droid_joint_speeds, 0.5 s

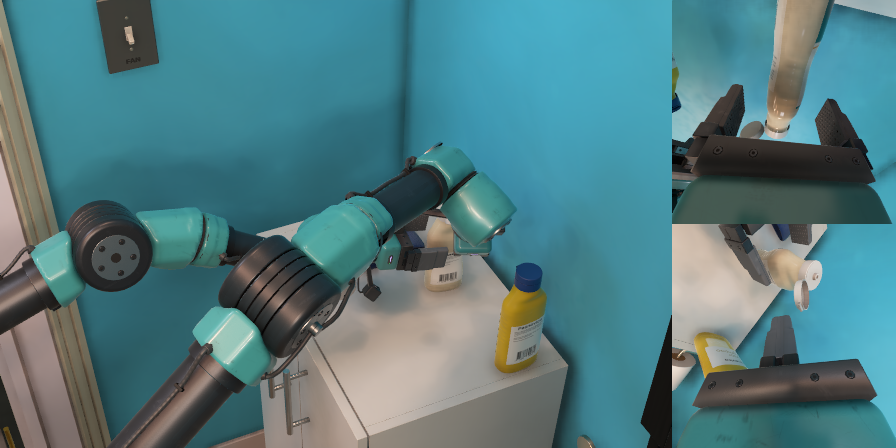R joints 4 46 58 9 44 42, 848 -333 212, 55 36 -76, 63 42 65, 0. L joints -27 78 53 -21 -21 1, 893 -240 116, 76 -63 -16, 64 77 -1, 89. Camera -255 -881 1261, 62 45 -65, 58 -81 -1

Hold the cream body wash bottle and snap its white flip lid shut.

[0.01, 0.12, -0.10, 0.02, -0.01, -0.03, 1.00, 0.01, 0.23, -0.44, -0.35, 0.19, 0.35, 0.61]
